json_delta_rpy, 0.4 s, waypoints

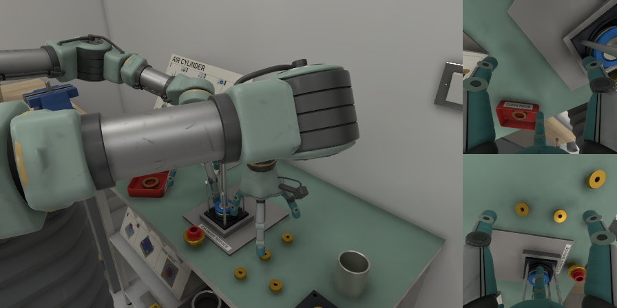R 521 -205 55, 0 -6 -100, -92 39 -3, 142, tips 0 -83 147, 71 41 147, -71 41 146. L 531 19 56, 1 6 -100, -22 -97 -6, 142, tips 0 81 147, 70 -41 146, -70 -41 147. Base. Camera 81 -571 566, 60 63 -50, 71 -70 -3

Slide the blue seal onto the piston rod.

{"right": {"position": {"x": -0.4, "y": -4.3, "z": -0.5}, "thumb": {"thumb_x": 0.0, "thumb_y": 0.7, "thumb_z": -0.1}, "index": {"index_x": 0.0, "index_y": -0.1, "index_z": 0.1}, "middle": {"middle_x": -5.8, "middle_y": 3.1, "middle_z": -3.4}}, "left": {"position": {"x": 0.4, "y": 3.3, "z": 0.3}, "grip": 0.79, "thumb": {"thumb_x": 0.0, "thumb_y": -15.1, "thumb_z": 0.2}, "index": {"index_x": -18.6, "index_y": 10.8, "index_z": 0.3}, "middle": {"middle_x": 16.8, "middle_y": 9.6, "middle_z": 0.3}}, "base": {"forward": 0.0, "left": -0.1, "turn_left": 0.0}}
